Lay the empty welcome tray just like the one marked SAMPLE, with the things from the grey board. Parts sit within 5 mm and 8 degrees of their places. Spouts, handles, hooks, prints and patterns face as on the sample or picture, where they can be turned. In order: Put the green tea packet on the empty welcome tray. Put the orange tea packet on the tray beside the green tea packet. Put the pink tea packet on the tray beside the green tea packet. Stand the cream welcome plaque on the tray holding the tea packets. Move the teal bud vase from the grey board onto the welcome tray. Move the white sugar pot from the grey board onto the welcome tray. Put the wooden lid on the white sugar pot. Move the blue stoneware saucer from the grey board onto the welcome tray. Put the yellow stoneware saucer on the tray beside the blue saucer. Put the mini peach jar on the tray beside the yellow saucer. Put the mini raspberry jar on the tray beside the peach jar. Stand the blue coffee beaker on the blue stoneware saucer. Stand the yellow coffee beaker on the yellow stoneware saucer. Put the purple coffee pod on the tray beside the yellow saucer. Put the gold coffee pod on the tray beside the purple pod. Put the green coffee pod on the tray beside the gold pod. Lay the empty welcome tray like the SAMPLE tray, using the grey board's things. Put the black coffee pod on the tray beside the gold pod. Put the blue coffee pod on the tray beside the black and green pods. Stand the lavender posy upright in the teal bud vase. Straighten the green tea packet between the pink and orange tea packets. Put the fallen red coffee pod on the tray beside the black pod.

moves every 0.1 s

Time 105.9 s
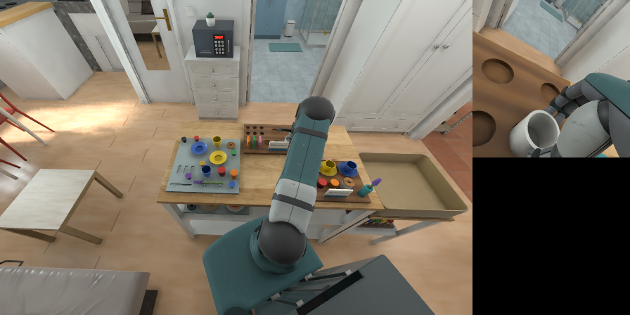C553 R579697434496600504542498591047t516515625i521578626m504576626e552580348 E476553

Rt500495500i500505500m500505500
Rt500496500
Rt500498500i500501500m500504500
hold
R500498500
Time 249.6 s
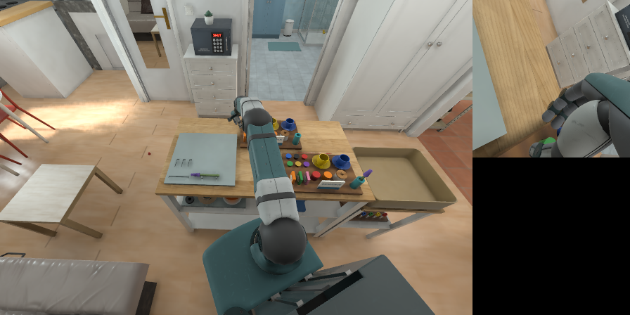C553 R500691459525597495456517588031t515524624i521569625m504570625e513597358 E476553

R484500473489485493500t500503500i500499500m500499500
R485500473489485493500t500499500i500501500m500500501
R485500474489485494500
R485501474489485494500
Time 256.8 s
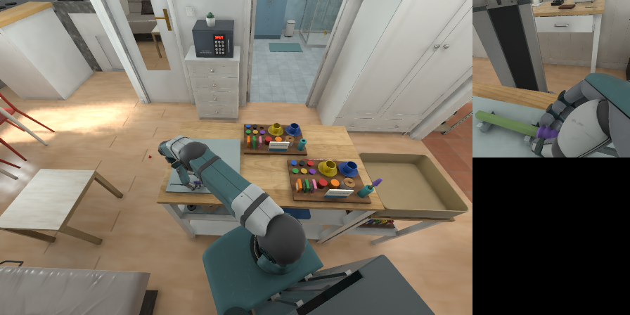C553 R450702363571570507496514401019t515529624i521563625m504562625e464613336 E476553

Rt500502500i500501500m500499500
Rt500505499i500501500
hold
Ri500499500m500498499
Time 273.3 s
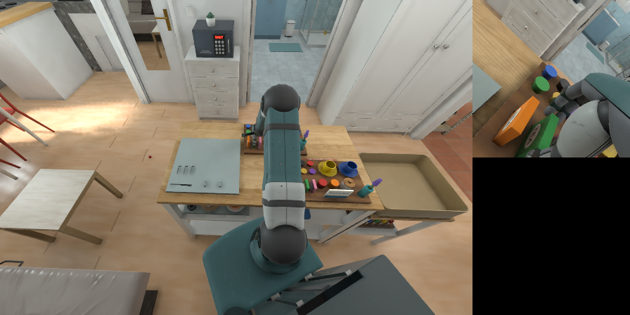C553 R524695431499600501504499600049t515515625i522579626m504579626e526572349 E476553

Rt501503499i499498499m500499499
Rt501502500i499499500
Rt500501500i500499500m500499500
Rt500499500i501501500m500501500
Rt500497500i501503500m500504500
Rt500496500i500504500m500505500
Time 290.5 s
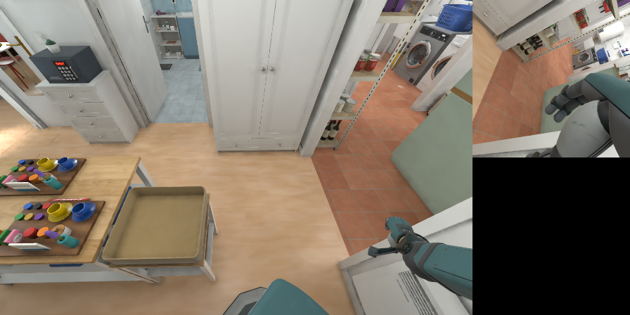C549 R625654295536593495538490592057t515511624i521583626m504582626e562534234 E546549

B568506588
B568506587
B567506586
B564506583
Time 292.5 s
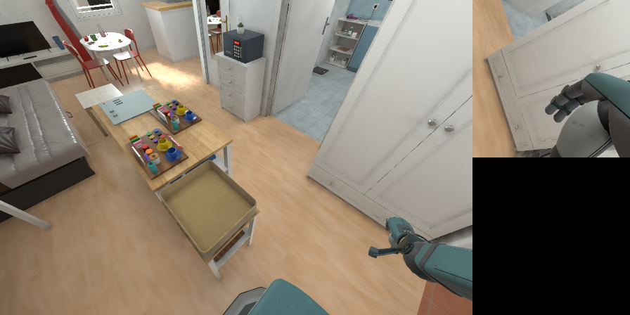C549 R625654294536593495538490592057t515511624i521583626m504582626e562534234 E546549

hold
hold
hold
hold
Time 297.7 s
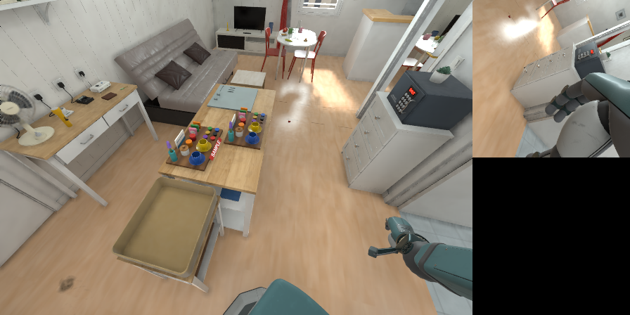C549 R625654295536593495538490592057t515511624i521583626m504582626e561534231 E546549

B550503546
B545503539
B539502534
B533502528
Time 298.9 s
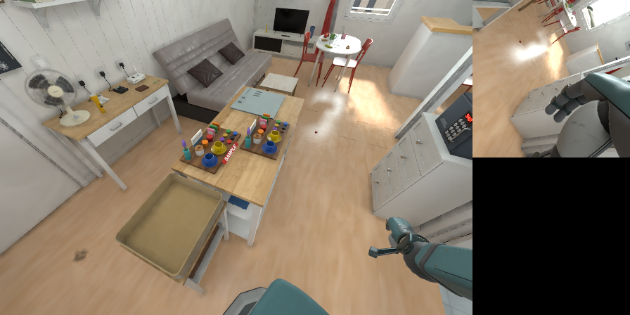C549 R625654295537593495538490592057t515511624i521583626m504582626e562534234 E546549

B522501502
B527501501
B532501499
B537500498
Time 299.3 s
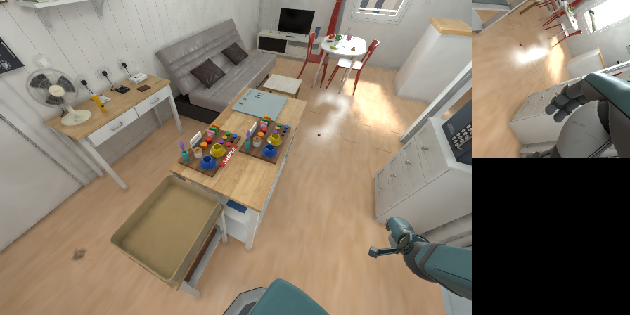C549 R625654295537593495538489592057t515511624i521583626m504582626e562534233 E546549

B542500499
B546500501
B551500503
B554500503
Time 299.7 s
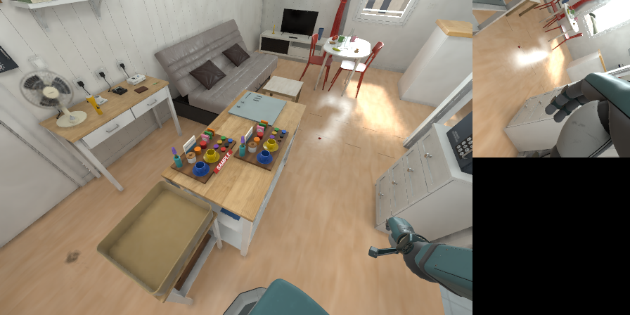C549 R625654295537593495538490592057t515511624i521583626m504582626e561534232 E546549

B558500504
R500500500 B562499506
B566499507
B569499510
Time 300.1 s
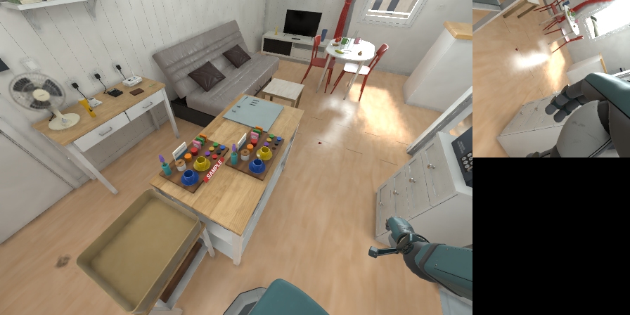C549 R625654295536593495538490592057t515511624i521583626m504582626e560534232 E546549

B571500513
B573500514
B575500514
B577500514
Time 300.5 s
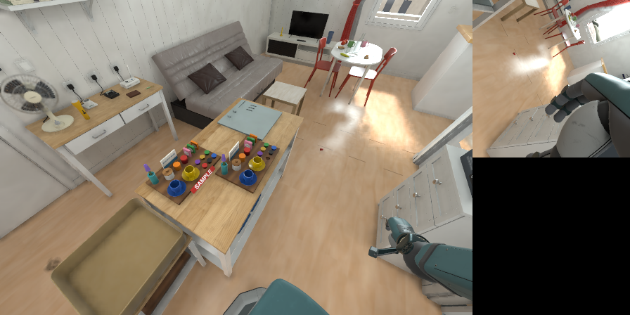C549 R625654295536593495538490592057t515511624i521583626m504582626e560534231 E546549

B578500516
B579500517
B579500517
B580501518
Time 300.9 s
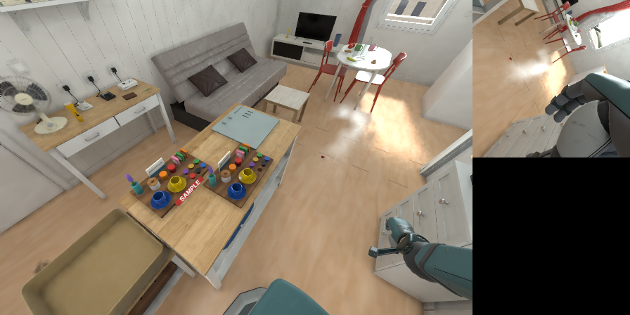C549 R625654295536593495538490592057t515511624i521583626m504582626e560534231 E546549

B580501518
B580501516
B579500515
B577501516
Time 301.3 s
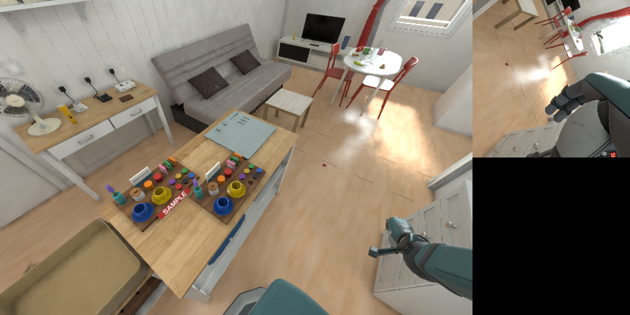C549 R625654294536593495538490592057t515511624i521583626m504582626e560534231 E546549

B576501517
B574501516
B572500513
B569501513
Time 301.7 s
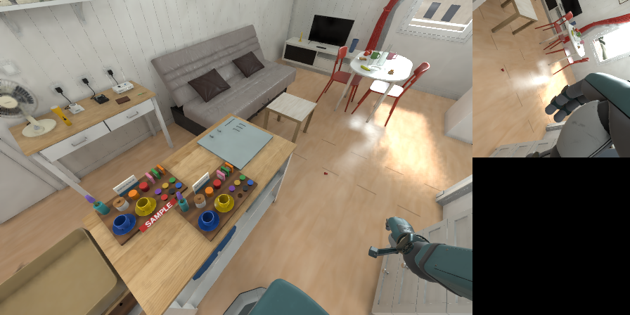C549 R625654294536593495538490592057t515511624i521583626m504582626e560534231 E546549

B566501514
B562501513
B559500511
B556500510
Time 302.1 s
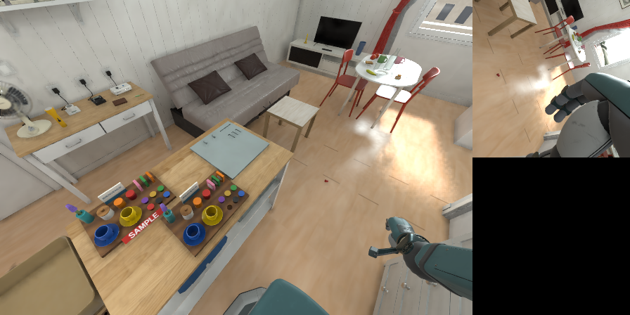C549 R625654294536593495538490592057t515511624i521583626m504582626e560534232 E546549

B552500511
B547500511
B543500510
B538500508
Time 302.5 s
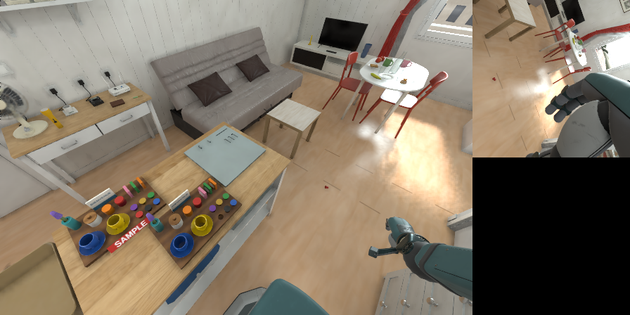C549 R625654295536593495538490592057t515511624i521583626m504582626e561534233 E546549

B533500507
B528500506
B524500505
B518500504
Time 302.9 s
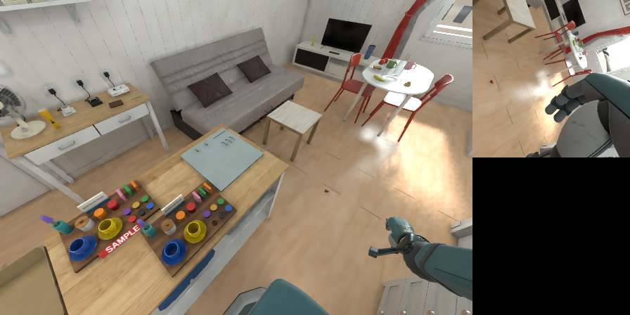C549 R625654294536593495538490592057t515511624i521583626m504582626e562534233 E546549

B513500503
B507500501
hold
hold
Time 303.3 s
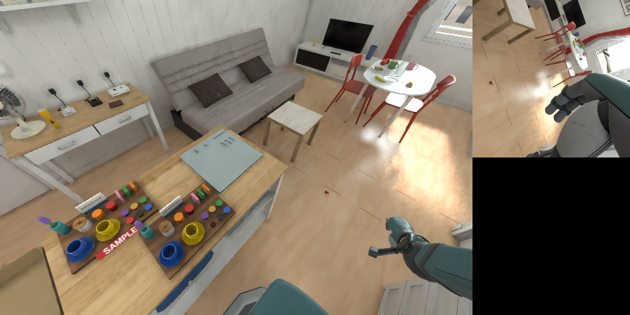C549 R625654294536593495538490592057t515511624i521583626m504582626e562534234 E546549

B500500500
B503500501
B508500501
B515500502
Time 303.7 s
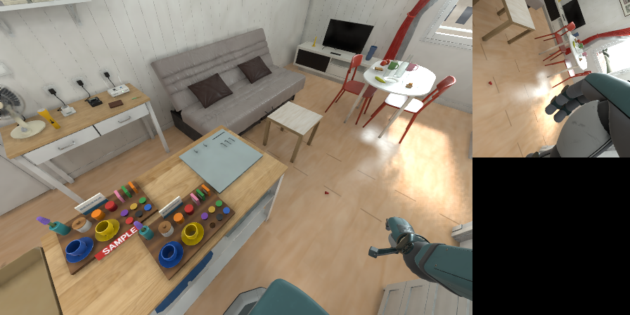C549 R625654295537593495538489592057t515511624i521583626m504582626e563534234 E546549

B522500503
B529500505
B535500507
B541500508
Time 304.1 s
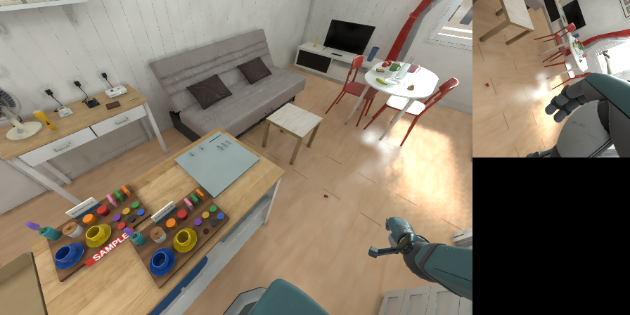C549 R625654295537593495538489592057t515511624i521583626m504582626e563534234 E546549

B547501508
B553501509
B558501509
B562500508
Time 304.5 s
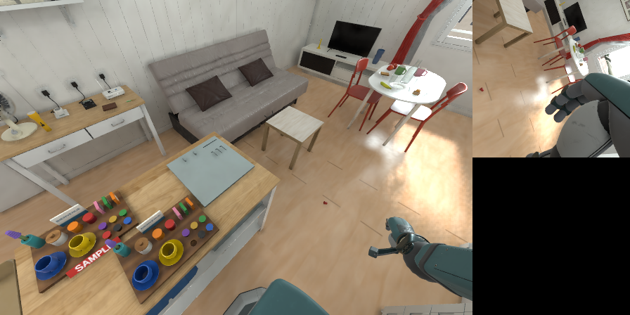C549 R625654295536593495538490592057t515511624i521583626m504582626e560534232 E546549

B567501509
B570501511
B573501511
B575501509
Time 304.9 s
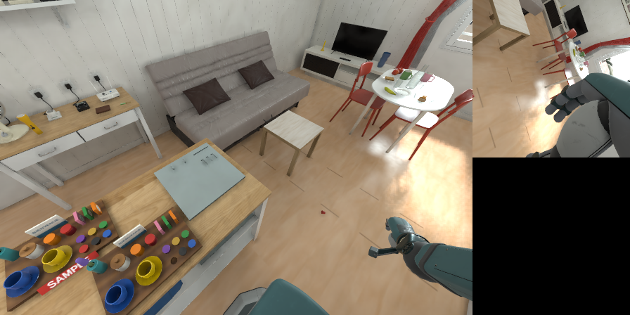C549 R625654295536593495538490592057t515511624i521583626m504582626e560534231 E546549

B577501511
B577501511
B578501511
B578501511
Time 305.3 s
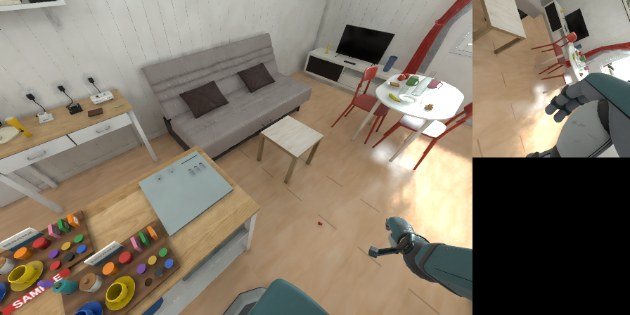C549 R625654295536593495538490592057t515511624i521583626m504582626e560534231 E546549

B577501511
B575501511
B572501511
B570501510
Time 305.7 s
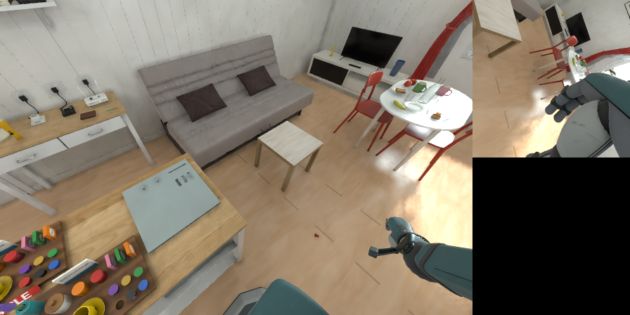C549 R625654295536593495538490592057t515511624i521583626m504582626e562534234 E546549

B567501509
B563500509
B557500508
B553500508
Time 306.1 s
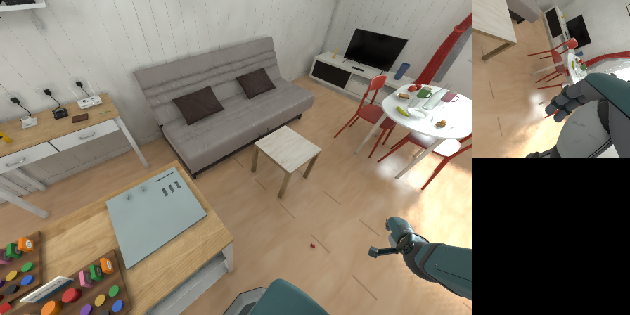C549 R625654294536593495538490592057t515511624i521583626m504582626e560534232 E546549

B547500509
B542500507
B536500506
B529500505
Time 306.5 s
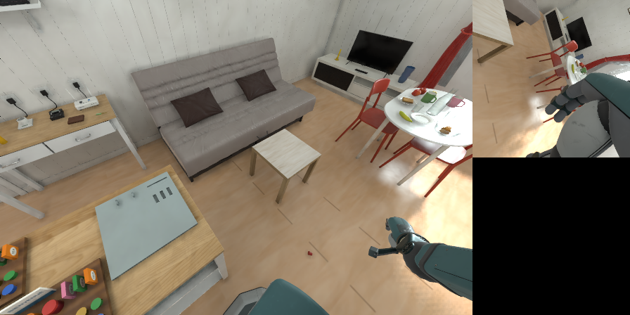C549 R625654294536593495538490592057t515511624i521583626m504582626e561534233 E546549

B522500504
B515500503
B509500501
hold
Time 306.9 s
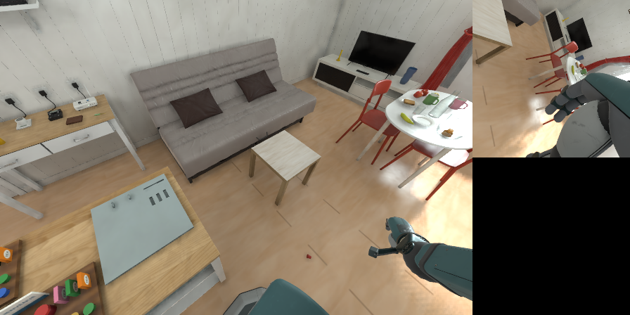C549 R625654294536593495538490592057t515511624i521583626m504582626e562534234 E546549

hold
hold
R500501500
R500503500
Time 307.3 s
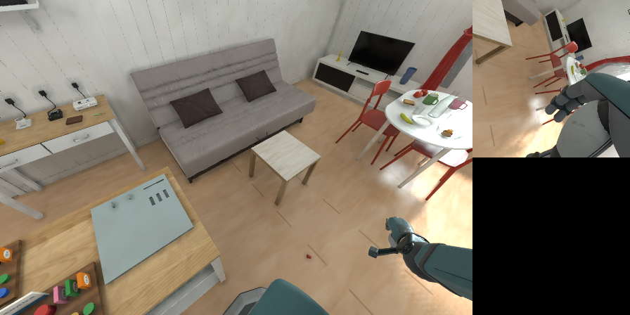C549 R625655295536593495538490592057t515511624i521583626m504582626e563534234 E546549

R500506500e500507500
R500510500e499511499
R500513500e498515498
R500516500e499517499
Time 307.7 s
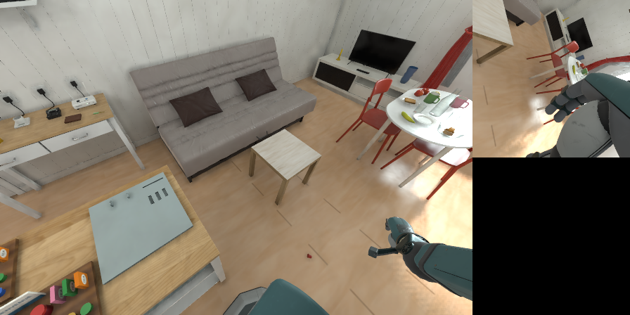C549 R625654295536593495538490592057t515511624i521583626m504582626e563533234 E546549

R500520500e500520500
R500523500e501522501
R500525500e503523503
R500526500e503523503
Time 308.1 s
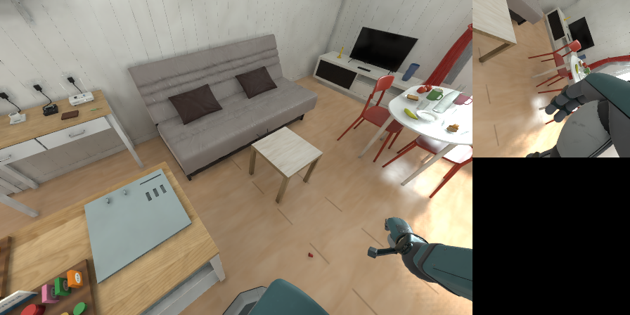C549 R625656295536593495538490592057t515511624i521583626m504582626e563533235 E546549

R501524500e502523502
R500523499e501523501
R500522499e500522500
R500522500e500522500
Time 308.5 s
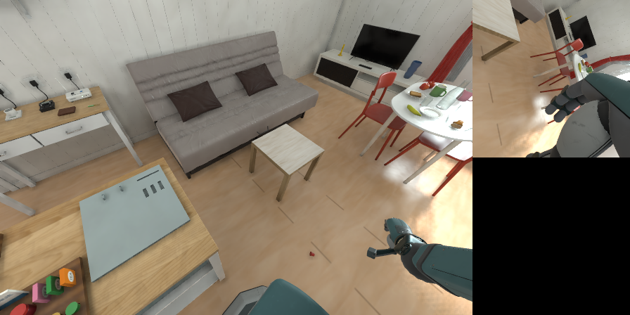C549 R625656294536593495538490592057t515511624i521583626m504582626e564534235 E546549

R500522500e500522500
R500520500e499521499
R500521500e500521500
R500521500e500521500
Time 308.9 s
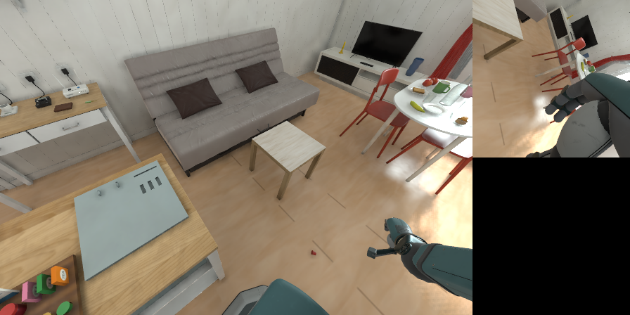C549 R625656295536593495538490592057t515511624i521583626m504582626e564534235 E546549

R500521500e500521500
R500520500e499521499
R500522500e500522500
R500522500e500522500
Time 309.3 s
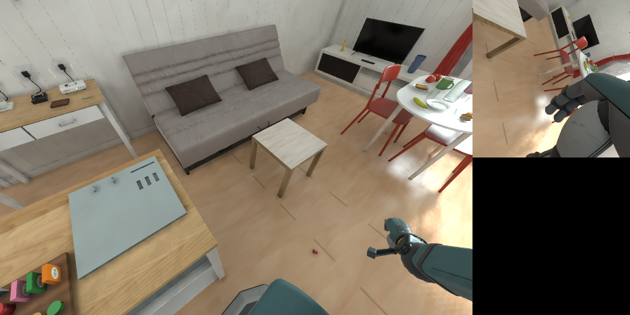C549 R625656295536593495538490592057t515511624i521583626m504582626e564534235 E546549

R500521500e500522500
R500520500e499521499
R500521500e499522499
R500523500e500523500
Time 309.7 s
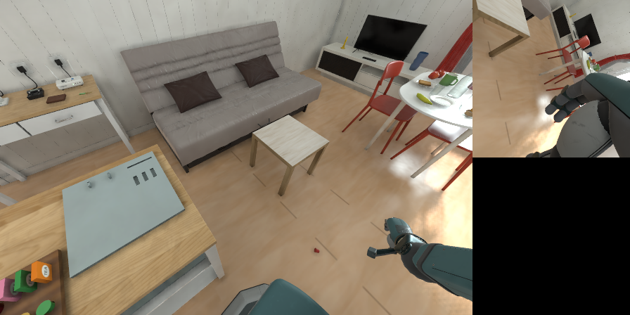C549 R625656295536593495538490592057t515511624i521583626m504582626e564533235 E546549

R500523500e500523500
R500523499e501523501
R500522500e501522500
R500522500e500522500
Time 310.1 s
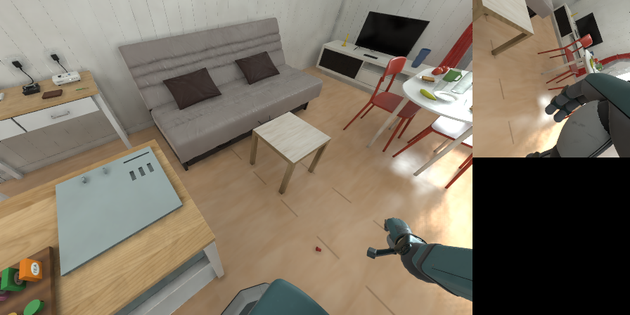C549 R625656295536593495538490592057t515511624i521583626m504582626e564534235 E546549

R500522500e500523500
R500521500e500522499
R500522500e500522500
R501521500e500522499
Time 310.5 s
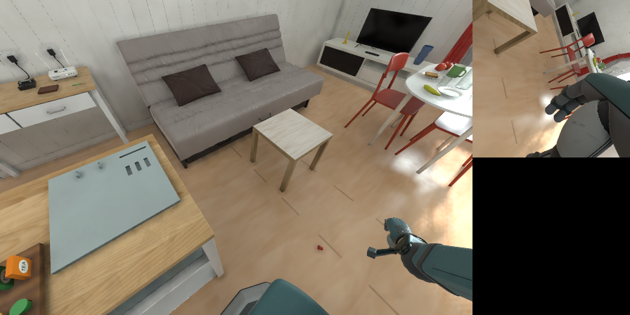C549 R625656295536593495538490592057t515511624i521583626m504582626e564534235 E546549

R500522500e500522500
R500521500e500522500
R500522500e500522500
R500522499e499522499
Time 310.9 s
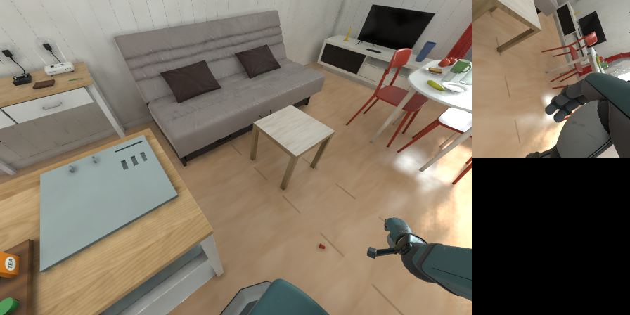C549 R625656295536593495538490592057t515511624i521583626m504582626e564534235 E546549

R500522499e500522499
R500522500e500522500
R500523500e501522501
R500521500e500522500
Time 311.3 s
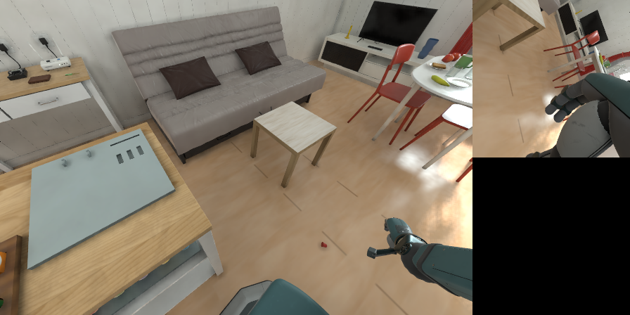C549 R625656294536593495538490592057t515511624i521583626m504582626e564534235 E546549

R500521500e500522500
R500521500e500522500
R500521500e500522500
R500518500e498521498
